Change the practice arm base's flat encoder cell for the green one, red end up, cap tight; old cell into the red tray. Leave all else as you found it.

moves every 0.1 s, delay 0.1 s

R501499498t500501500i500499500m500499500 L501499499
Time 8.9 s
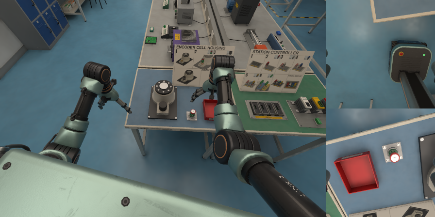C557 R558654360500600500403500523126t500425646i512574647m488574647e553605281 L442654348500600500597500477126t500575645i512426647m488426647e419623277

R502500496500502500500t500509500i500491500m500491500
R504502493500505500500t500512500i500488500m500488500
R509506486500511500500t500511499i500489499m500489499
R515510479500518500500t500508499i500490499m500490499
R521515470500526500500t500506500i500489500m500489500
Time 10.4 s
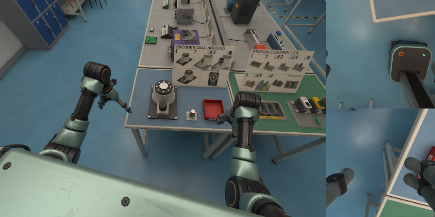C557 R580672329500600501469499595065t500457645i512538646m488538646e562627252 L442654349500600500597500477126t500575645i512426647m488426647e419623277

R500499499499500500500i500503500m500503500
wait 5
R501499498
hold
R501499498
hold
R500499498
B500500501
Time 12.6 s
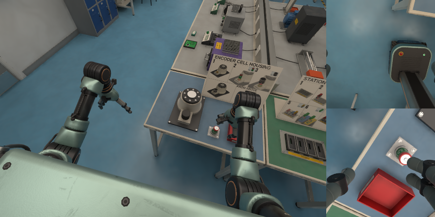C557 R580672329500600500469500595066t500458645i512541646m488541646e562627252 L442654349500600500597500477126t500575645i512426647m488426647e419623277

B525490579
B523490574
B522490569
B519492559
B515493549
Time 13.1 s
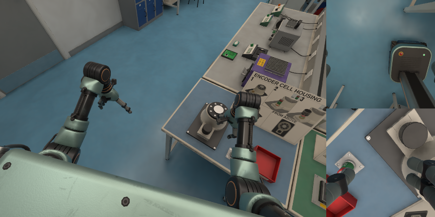C557 R580672329500600499469501595066t500458645i512541646m488541646e562627252 L442654348500600500597500477126t500575645i512426647m488426647e419623277

B511495539
B508496527
B504498513
hold
hold
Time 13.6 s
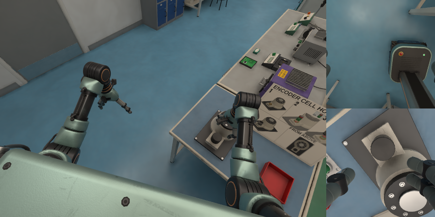C557 R580672328500600499469501595066t500458645i512541646m488541646e563627252 L442654348500600500597500477126t500575645i512426647m488426647e419623276

hold
hold
hold
R500505500
R499511499
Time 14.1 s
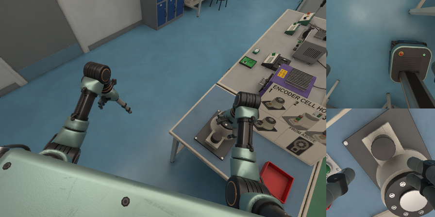C557 R580672329500600500469500595066t500458645i512541646m488541646e563627252 L442654349500600500597500477126t500575645i512426647m488426647e419623277

R499523499500501500500
R498532500500502500500
R498537501
R498536501501501500500
R499531500501501500500
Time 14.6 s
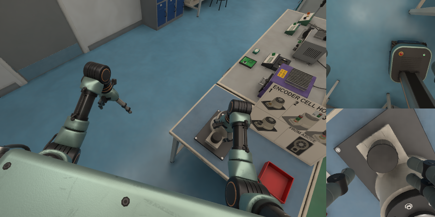C557 R579689330500600499470501596066t500458645i512541646m488541646e562627252 L442654349500600500597500477126t500575645i512426647m488426647e419623277

R500527499t500503500i500497500m500497500
R500520499t500506500i500496500m500496500
R500514499t500503500i500497500m500497500
R500507499t500509500i500490500m500490500
Rt500507499i500495500m500495500
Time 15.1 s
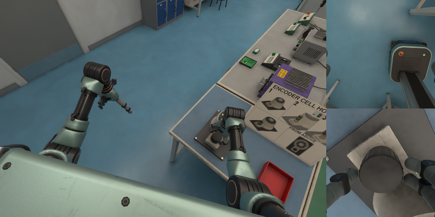C557 R579699330500600499471501596058t500462645i512538646m488538646e563627253 L442654349500600500597500477126t500575645i512426647m488426647e419623277

Rt500520496i500485498m500485498
Rt500499500i500495500m500495500
Rt500506499
Rt500520495i500486497m500486497
Rt500533488i500477493m500477493
R500499499500499500500t500533486i500476492m500476492
R500499499500491500500t500532488i500476493m500476493
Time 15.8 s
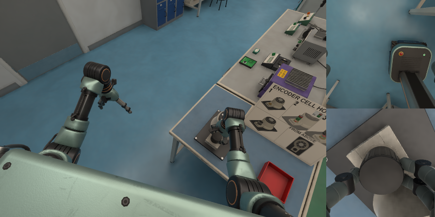C557 R579699330500600499471501596044t500469645i512531646m488531646e563627253 L442654349500600500597500477126t500575645i512426647m488426647e419623277

R500498499500481500500t500529489i500477493m500477493
R500498499500469500500t500528490i500478494m500478494
R500498499500459500500t500525492i500480495m500480495
R500498499500451500500t500520494i500484496m500484496
R500498499500448500500t500517496i500487497m500487497
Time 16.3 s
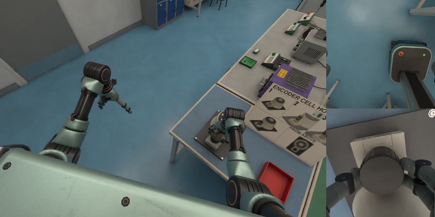C557 R579699329500600500423500564045t500469645i512531646m488531646e563627252 L442654349500600500597500477126t500575645i512426647m488426647e419623277

R500498499500445501500t500515497i500489498m500489498
R500499499500446501500t500510498i500492499m500492499
R500499499500448500500t500504499i500497499m500497499
R499499498500457500500t500500499i500501500m500501500
R500499498500493500500t500498500i500502500m500502500
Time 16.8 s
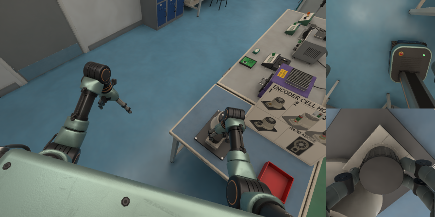C557 R579699330500600500402500478048t500467645i512532647m488532647e563627253 L442654349500600500597500477126t500575645i512426647m488426647e419623277

R500499498500533500500t500498500i500503500m500503500
R500499499500554500500t500497500i500504500m500504500
R500499499500560500500m500503500
R500499499500560500500
R501499499500560500500t500501500i500498500m500498500
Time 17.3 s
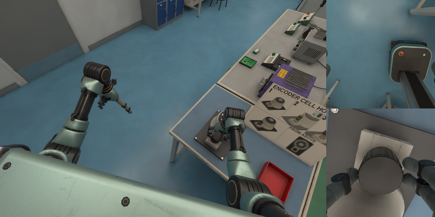C557 R579699330500600500418500558055t500463645i512536647m488536647e563627253 L442654349500600500597500477126t500575645i512426647m488426647e419623277

R501499499500560499500t500505500i500495500m500495500
R500499499500560499500
R500499499500544500500t500501500i500499500m500499500
R500499499500522500500t500508499i500494499m500494499
Rt500517496i500488497m500487497
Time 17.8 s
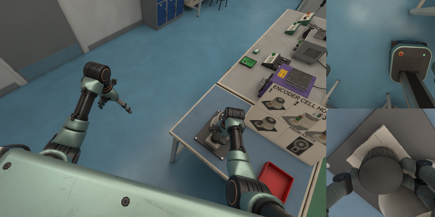C557 R579699330500600499488501599049t500467645i512532647m488532647e563626253 L442654349500600500597500477126t500575645i512426647m488426647e419623277

Rt500524493i500482496m500482496
Rt500520494i500485496m500485496
R500499499501485500500t500519495i500485497m500486497
R500499499501462501500t500516496i500487498m500488498
R500499499500446501500t500514497i500489498m500489498
R500499499500441500500t500513497m500490498
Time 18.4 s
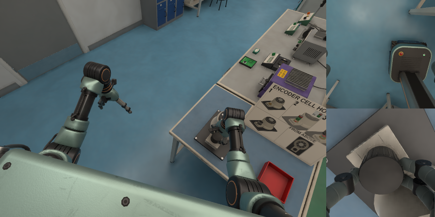C557 R579699330500600500455500589046t500468645i512531647m488531646e563627253 L442654349500600500597500477126t500575645i512426647m488426647e419623277

R500499499500441500500t500512497i500490498m500491498
R500499499500440500500
R500499499500441500500t500507499i500494499m500495499
R500499498500441500500t500501500i500499500m500499500
R500500498500454500500t500499500i500501500m500501500
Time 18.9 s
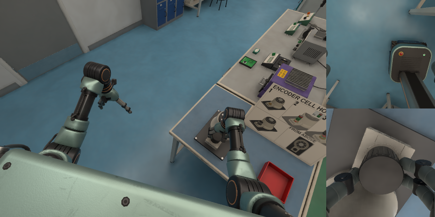C557 R579699330500600500400500505047t500467645i512531647m488531647e563627253 L442654349500600500597500477126t500575645i512426647m488426647e419623277

R500500498500496500500t500498500i500502500m500502500
R500500498500537500500t500497500i500504500m500504500
R500499499500556500500
R500499499500560500500t500498500
R501499499500559500500m500502500
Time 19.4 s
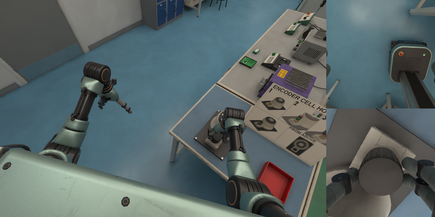C557 R579699330500600499406500534054t500464645i512535647m488535647e563627253 L442654349500600500597500477126t500575645i512426647m488426647e419623277

R501499499500559500500t500503500i500496500m500497500
R501499499500560500500t500505500i500495500m500495500
R500499499500557500500t500505500i500495500
R500499499500522500500
R500498499501477500500t500513497i500490498m500490498
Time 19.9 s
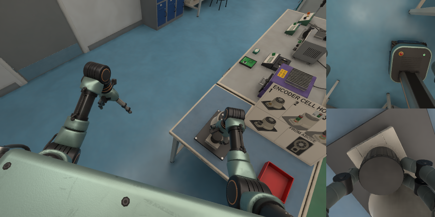C557 R579699330500600499477501597049t500466646i512532647m488532647e563626253 L442654349500600500597500477126t500575645i512426647m488426647e419623277

R500499499501448500500t500521494i500484496m500484496
R500499499500441500500m500485496
R500498499500440500500t500518495m500486497
R500498499500440500500t500516496i500487497m500488497
R500498499500440500500t500508498i500493499m500494499
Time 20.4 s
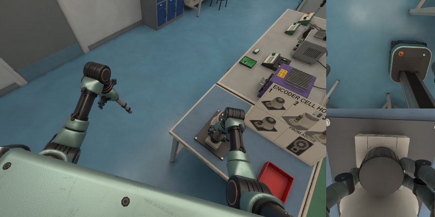C557 R579699330500600500409500542045t500468645i512531646m488531646e563627253 L442654349500600500597500477126t500575645i512426647m488426647e419623277

R500498499500440500500t500501500i500499500m500499500
R500498499500462500500t500499500i500502500m500501500
R500499498500506500500t500498500i500503500m500503500
R500499498500543500500t500497500i500504500m500504500
R500499499500557500500
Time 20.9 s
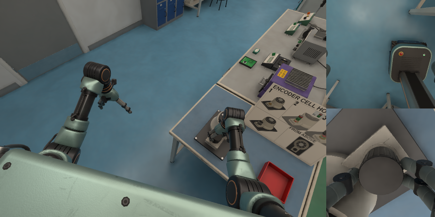C557 R579699330500600500401500487050t500466645i512533647m488533647e563627253 L442654349500600500597500477126t500575645i512426647m488426647e419623277

R500499499500559500500t500498500
R500499499500560500500
R501499499500560500500t500505500i500495500m500495500
R501499499500559500500t500505500
R500499499500551499500t500505500i500495500m500495500
